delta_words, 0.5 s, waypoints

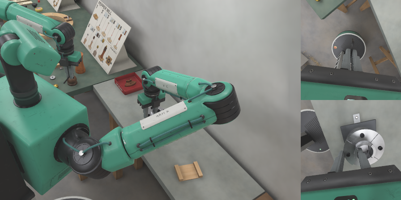R 43 868 882, -1 100 0, 86 1 51, 34. L -322 768 1010, -1 100 -1, 98 1 -20, 4. Base. Camera 1855, 3 66 75, 100 -5 0

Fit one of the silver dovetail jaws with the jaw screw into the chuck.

R down 7 close 10 L right 0 close 4 B500500500
